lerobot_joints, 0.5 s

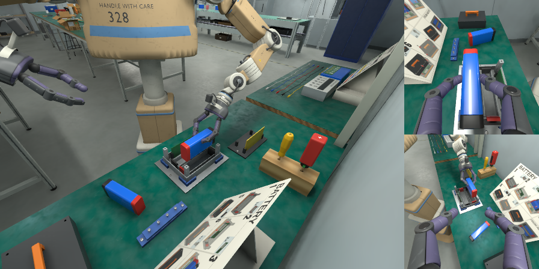R joints 84 25 -70 60 -84 34 114, 444 -100 382, -19 74 -64, 97 25 0, 51, tips 0 -34 146, 0 33 147. L joints 6 54 -41 114 -24 -17 133, 358 194 158, 49 -59 -64, -78 -63 -1, 28, tips 0 21 146, 0 -23 146. Torso joints 668. Base. Camera 861 142 578, -77 9 -63, 11 99 2
{"right_j1.pos": 84.5, "right_j2.pos": 25.4, "right_j3.pos": -70.1, "right_j4.pos": 59.9, "right_j5.pos": -83.7, "right_j6.pos": 33.5, "right_j7.pos": 114.2, "right_grip.pos": 41, "right_thumb_x.pos": 0.0, "right_thumb_y.pos": -34.2, "right_thumb_z.pos": 145.7, "right_index_x.pos": 0.0, "right_index_y.pos": 33.5, "right_index_z.pos": 146.5, "left_j1.pos": 5.7, "left_j2.pos": 54.4, "left_j3.pos": -41.2, "left_j4.pos": 113.6, "left_j5.pos": -24.4, "left_j6.pos": -16.8, "left_j7.pos": 133.0, "left_grip.pos": 22, "left_thumb_x.pos": 0.0, "left_thumb_y.pos": 21.5, "left_thumb_z.pos": 145.7, "left_index_x.pos": 0.0, "left_index_y.pos": -23.2, "left_index_z.pos": 146.1, "t1.pos": 668.1, "forward.pos": 0.0, "left.pos": 0.0, "turn_left.pos": 0.0}

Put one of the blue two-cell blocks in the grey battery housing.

{"right_j1.pos": 84.4, "right_j2.pos": 25.5, "right_j3.pos": -70.1, "right_j4.pos": 59.9, "right_j5.pos": -83.7, "right_j6.pos": 33.5, "right_j7.pos": 114.2, "right_grip.pos": 41, "right_thumb_x.pos": 0.0, "right_thumb_y.pos": -34.1, "right_thumb_z.pos": 145.5, "right_index_x.pos": 0.0, "right_index_y.pos": 33.6, "right_index_z.pos": 146.4, "left_j1.pos": 4.2, "left_j2.pos": 51.1, "left_j3.pos": -42.6, "left_j4.pos": 107.7, "left_j5.pos": -21.4, "left_j6.pos": -14.2, "left_j7.pos": 127.3, "left_grip.pos": 11, "left_thumb_x.pos": 0.0, "left_thumb_y.pos": -8.3, "left_thumb_z.pos": 131.2, "left_index_x.pos": 0.0, "left_index_y.pos": 18.8, "left_index_z.pos": 123.1, "t1.pos": 668.2, "forward.pos": 0.1, "left.pos": -0.1, "turn_left.pos": 0.0}
